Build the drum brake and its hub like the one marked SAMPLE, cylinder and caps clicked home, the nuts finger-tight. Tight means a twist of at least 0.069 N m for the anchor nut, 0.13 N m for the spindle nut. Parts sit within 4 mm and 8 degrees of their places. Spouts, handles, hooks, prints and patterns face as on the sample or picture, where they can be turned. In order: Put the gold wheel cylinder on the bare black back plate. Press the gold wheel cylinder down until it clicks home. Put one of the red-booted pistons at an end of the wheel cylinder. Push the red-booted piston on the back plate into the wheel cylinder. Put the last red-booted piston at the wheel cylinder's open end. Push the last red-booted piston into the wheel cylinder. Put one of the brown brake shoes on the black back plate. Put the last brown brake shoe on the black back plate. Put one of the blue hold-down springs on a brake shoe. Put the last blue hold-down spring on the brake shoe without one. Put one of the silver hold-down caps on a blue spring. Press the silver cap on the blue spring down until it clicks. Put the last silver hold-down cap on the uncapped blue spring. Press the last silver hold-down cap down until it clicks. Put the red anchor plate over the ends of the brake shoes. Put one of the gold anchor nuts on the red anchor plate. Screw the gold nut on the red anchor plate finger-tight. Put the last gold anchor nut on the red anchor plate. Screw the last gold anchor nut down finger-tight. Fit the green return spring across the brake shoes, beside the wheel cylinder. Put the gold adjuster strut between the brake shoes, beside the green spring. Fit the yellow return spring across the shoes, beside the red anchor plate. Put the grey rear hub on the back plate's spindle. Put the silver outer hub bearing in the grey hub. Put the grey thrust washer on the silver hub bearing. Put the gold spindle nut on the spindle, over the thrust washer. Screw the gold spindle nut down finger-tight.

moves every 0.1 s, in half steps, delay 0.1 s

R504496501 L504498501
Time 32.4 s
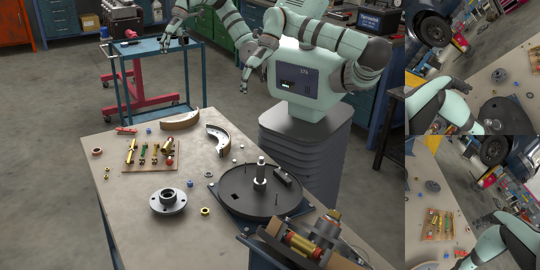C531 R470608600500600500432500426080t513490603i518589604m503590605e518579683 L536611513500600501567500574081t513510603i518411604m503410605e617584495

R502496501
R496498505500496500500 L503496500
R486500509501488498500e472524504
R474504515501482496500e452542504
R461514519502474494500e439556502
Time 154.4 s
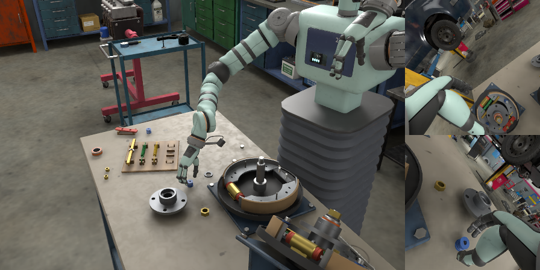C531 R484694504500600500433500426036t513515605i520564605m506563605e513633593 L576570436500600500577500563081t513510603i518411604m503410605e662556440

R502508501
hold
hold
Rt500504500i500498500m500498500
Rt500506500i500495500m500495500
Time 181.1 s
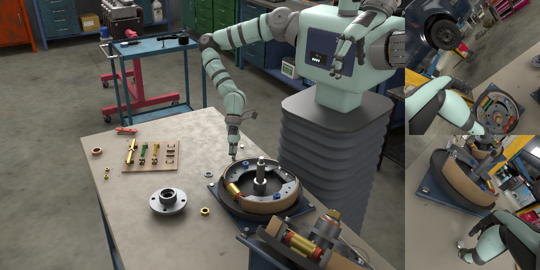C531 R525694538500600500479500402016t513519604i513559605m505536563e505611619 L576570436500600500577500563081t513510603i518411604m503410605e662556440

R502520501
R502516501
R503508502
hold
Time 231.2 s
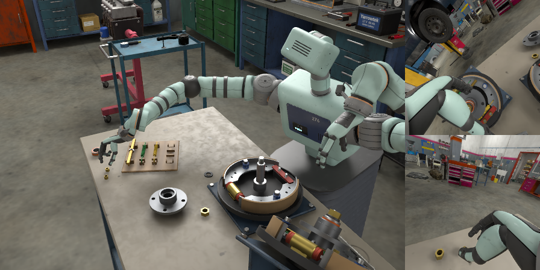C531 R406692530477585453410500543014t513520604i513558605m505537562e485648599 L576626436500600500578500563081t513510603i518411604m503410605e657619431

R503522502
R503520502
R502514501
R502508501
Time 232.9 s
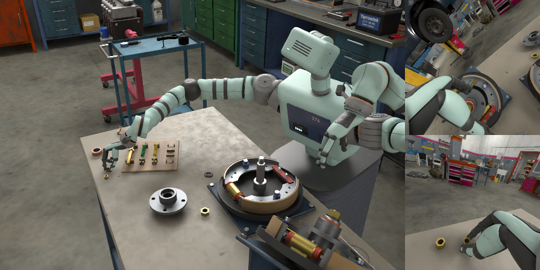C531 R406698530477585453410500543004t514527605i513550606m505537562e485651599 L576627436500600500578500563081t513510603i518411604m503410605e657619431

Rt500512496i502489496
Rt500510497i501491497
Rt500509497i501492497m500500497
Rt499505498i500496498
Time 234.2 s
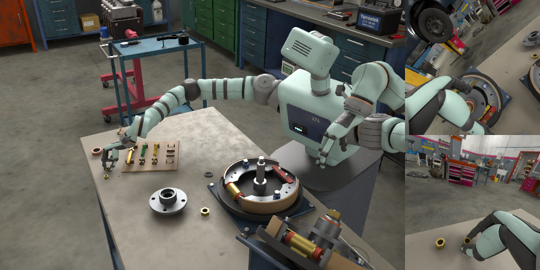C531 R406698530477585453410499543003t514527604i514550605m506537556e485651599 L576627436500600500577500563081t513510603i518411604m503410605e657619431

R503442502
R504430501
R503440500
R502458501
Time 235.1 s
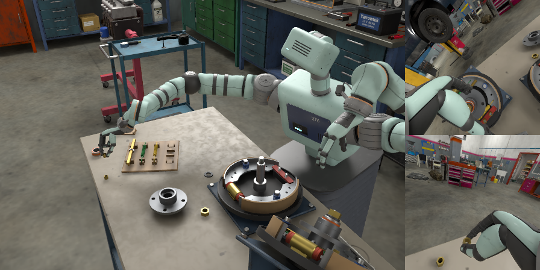C531 R406682530477585453410499543003t514527604i514550605m506537556e485644600 L576627436500600500578500563081t513510603i518411604m503410605e657619431

B489505484
B478510468
B468515453
B460519441
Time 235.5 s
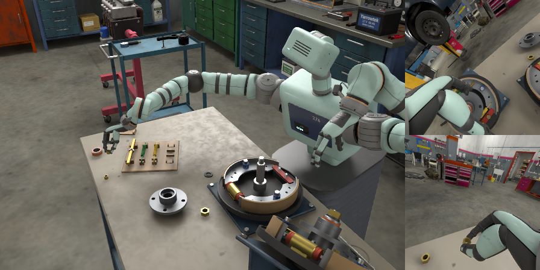C531 R409684541475585454412500547003t514527604i514550605m506537556e492644608 L574627439501600500581499559081t513510603i518411604m503410605e655619431

B456521435
Rt501505499 B456521434
B458520437
B463518445
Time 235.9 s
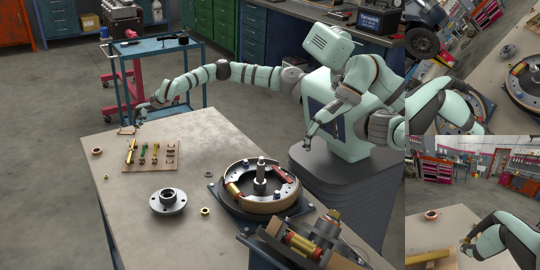C531 R431682586466585459422499563003t514527604i514550605m506537556e523644635 L574626455500600500590500543081t513510603i518411604m503410605e650619430

B471514457
R500498500500502500500 B482508473
B493503489
R494504501
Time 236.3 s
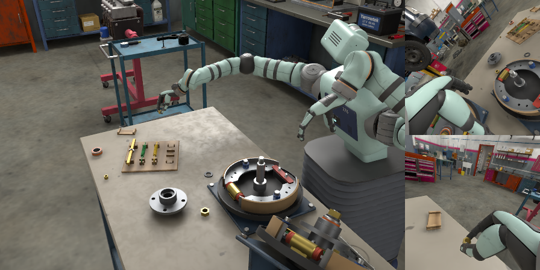C531 R450681614461585464432499573003t514527604i514550605m506537556e548644649 L574626464500600500595500531081t513510603i518411604m503410605e646619430

hold
hold
hold
hold
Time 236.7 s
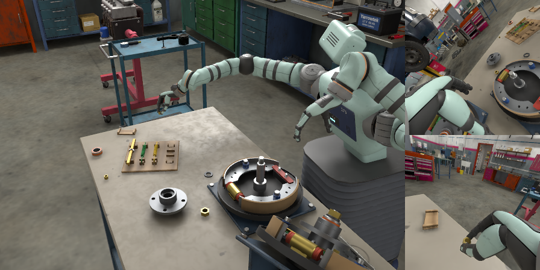C531 R449683614461585465432500574003t514527604i514550605m506537556e548644650 L572627464501600500595499530081t513510603i518411604m503410605e646619430

hold
hold
hold
hold
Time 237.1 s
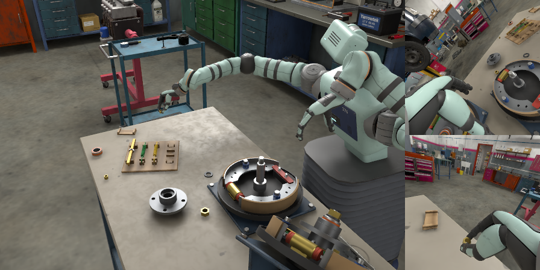C531 R450682614461585465432499574003t514527604i514550605m506537556e548644650 L573626464500600500595500530081t513510603i518411604m503410605e646619430

R517492488500494500500
R532490471500488500500
R549488451500482500500
R563488435500476500500
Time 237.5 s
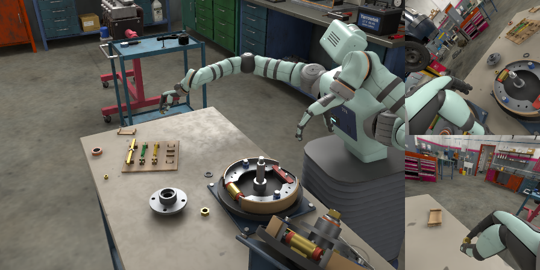C531 R453682611463585463429500571003t514527604i514550605m506537556e549643652 L573626464500600500595500530081t513510603i518411604m503410605e646619430

R572486427500472500500
R575484423500470500500t501506499i500493498
R576484422498468499500t502507498i501492497m500500499
R577486420498468499500t501508498i501491497m500500498e503488502
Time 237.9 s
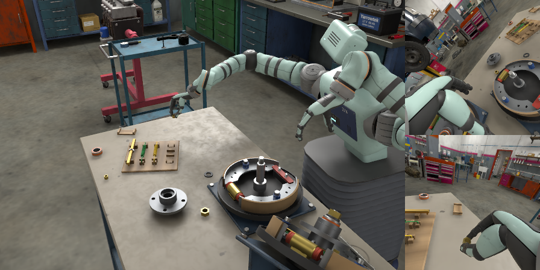C531 R467679596470585457417499555003t514528604i513550605m506537556e552641656 L573627464500600500595500530081t513510603i518411604m503410605e646619430

R577486420498468499500t501509497
R576486422500468497500t500511497i501490497m500501498
R576486422501468498500
R575486419500468500500t500510497i502490496
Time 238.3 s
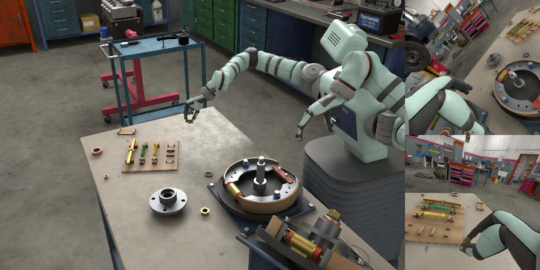C531 R484677578481585451406499535003t515528604i513549605m506537554e553639656 L573627464500600500595500530081t513510603i518411604m503410605e646619430

R575484419498468499500m500500499
R577484420498468499500
R576486422500470500500
R576488422500470500500
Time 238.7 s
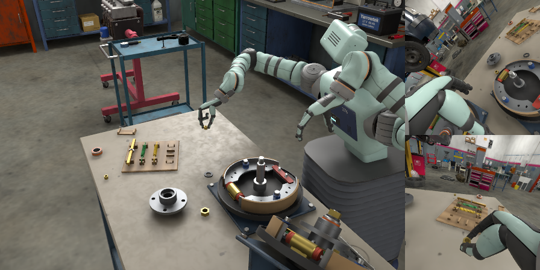C531 R501674561493585448401499512003t515528605i514549605m506538553e550639652 L573627464500600500595500530081t513510603i518411604m503410605e646619430

R574486421498468499500e477496458
R574486421498468499500
R576488422498470499500
R576488422498470499500
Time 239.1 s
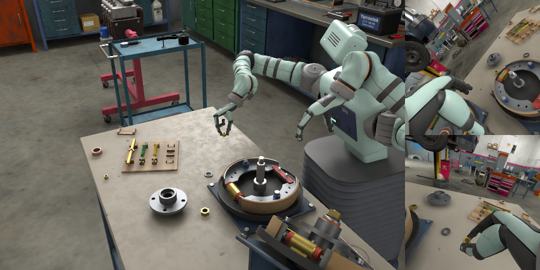C531 R517672543505585448401499488003t515528605i514549605m506538553e545639643 L573627464500600500595500530081t513510603i518411604m503410605e646619430

R576488422500470500500
R574488421500468500500
R574490421500468500500
R576492422498470499500
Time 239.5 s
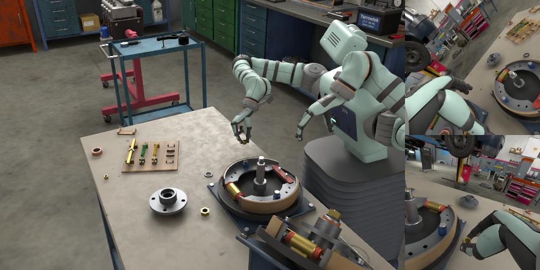C531 R534670525517585451406499466003t515528605i514549605m506538553e540639629 L573627464500600500595500530081t513510603i518411604m503410605e646619430

R576492422498470499500
R573496422498470499500
R568506429500472500500
R559516441500476500500
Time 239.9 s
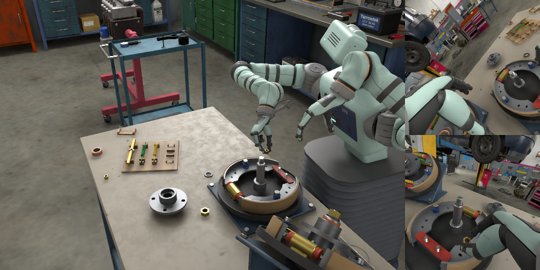C531 R551670508529585456416500445003t515528605i514549605m506538553e538640612 L573627464500600500595500530081t513510603i518411604m503410605e646619430

R535526466
R512530491497496500500
R502518504t500508497i501491497
Rt499505499i500495499
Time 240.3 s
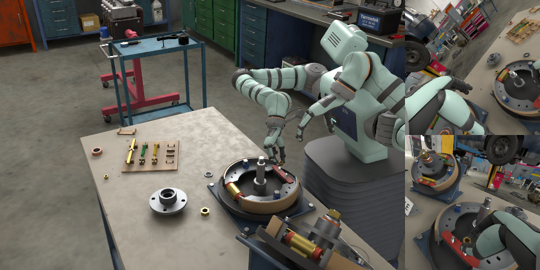C531 R559676499533585460423500436003t515528604i514549605m506538553e538645602 L573627464500600500595500530081t513510603i518411604m503410605e646619430

Rt499504499i500496499m500500502
hold
Rm500499503
hold
